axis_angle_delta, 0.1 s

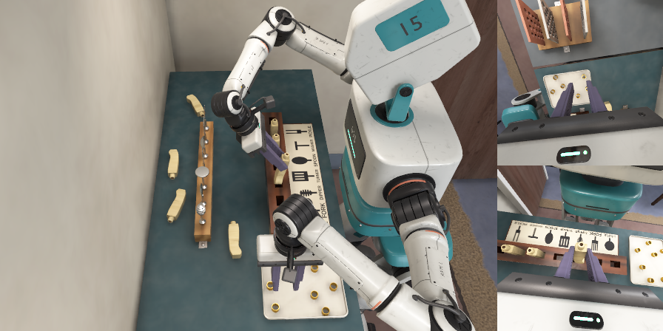R 318 -44 152, -56 0 -83, 0 100 -1, 29. L 341 340 179, 0 0 -100, 100 0 0, 32. Base. Camera 438 804 1106, -2 -66 -75, -100 3 0

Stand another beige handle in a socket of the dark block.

right position: -0.1 -0.1 -0.4; rotation: -1.00 0.03 0.00 1.0; gripper: 1.9
base: 0.0 0.0 0.0
